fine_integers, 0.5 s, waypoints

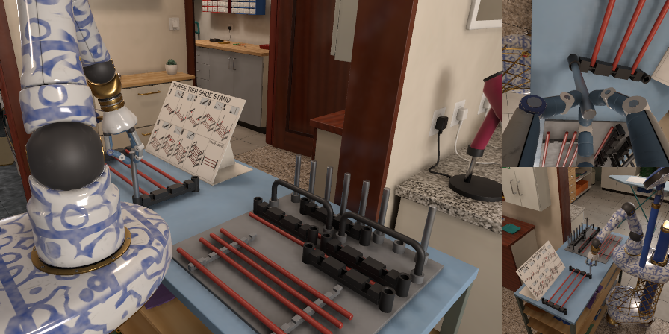R 315 329 964, 21 -5 -98, 94 -25 22, 10, tips 0 -13 144, 11 7 144, -11 6 144. Base. Camera -108 -603 1366, 62 67 -40, 74 -67 2
31532,32871,96435,23480,18060,2060,963,0,-1277,14424,1105,685,14421,-1093,643,14376,0,0,0

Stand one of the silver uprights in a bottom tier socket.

31503,32890,95953,23458,18041,2123,1362,0,-1575,14464,1301,832,14479,-1277,789,14436,39,-10,-6
